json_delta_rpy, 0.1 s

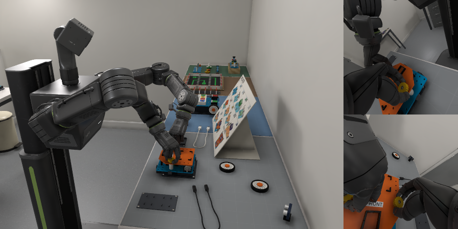R 449 -51 73, 0 1 -100, 88 -48 -1, 21, tips 10 23 104, 20 57 105, 5 56 105, -8 35 48, -18 34 43. L 449 54 74, -1 0 -100, 31 95 0, 21, tips 13 -23 104, 20 -56 106, 5 -57 105, -8 -35 48, -18 -35 43. Base. Camera 606 -979 645, -15 91 -38, 99 16 -1

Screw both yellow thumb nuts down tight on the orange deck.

{"right": {"position": {"x": -0.9, "y": 0.0, "z": 0.3}, "rotation": {"roll": 0.1, "pitch": 0.3, "yaw": 10.8}, "grip": 0.29, "thumb": {"thumb_x": 0.1, "thumb_y": -1.8, "thumb_z": 0.1}, "index": {"index_x": 0.2, "index_y": 1.6, "index_z": -0.1}}, "left": {"position": {"x": -0.3, "y": 0.5, "z": -0.6}, "rotation": {"roll": 0.5, "pitch": -0.1, "yaw": 11.6}, "grip": 0.29, "index": {"index_x": 0.8, "index_y": -1.3, "index_z": -0.8}, "middle": {"middle_x": 0.0, "middle_y": -1.3, "middle_z": 0.3}}}
